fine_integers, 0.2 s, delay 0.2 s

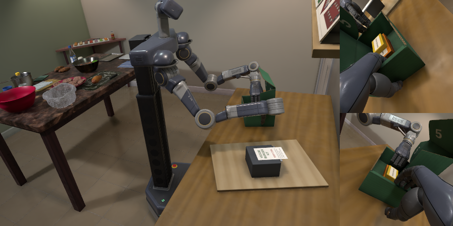R 547 -142 82, -6 34 -94, -3 94 34, 60, tips 15 9 124, 21 85 125, 4 85 125, -12 85 122, -28 87 109. L 523 112 16, 6 -4 -100, -3 100 -4, 4, tips 16 -42 123, 21 -61 124, 4 -60 124, -12 -60 121, -28 -63 109. Base. Camera 417 -1291 752, -27 83 -48, 96 24 -11
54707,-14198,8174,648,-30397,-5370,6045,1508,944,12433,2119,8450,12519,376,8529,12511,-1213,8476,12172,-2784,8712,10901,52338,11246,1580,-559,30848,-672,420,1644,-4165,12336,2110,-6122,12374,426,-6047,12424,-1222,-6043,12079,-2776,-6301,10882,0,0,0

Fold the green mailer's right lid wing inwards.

54873,-14184,7602,663,-30377,-5265,6002,1515,895,12397,2124,8395,12521,477,8539,12511,-1312,8464,12173,-2778,8720,10899,52257,11340,529,-551,30908,-478,246,1641,-4057,12339,2098,-6219,12380,423,-6153,12427,-1224,-6150,12087,-2776,-6401,10882,-1,14,-1
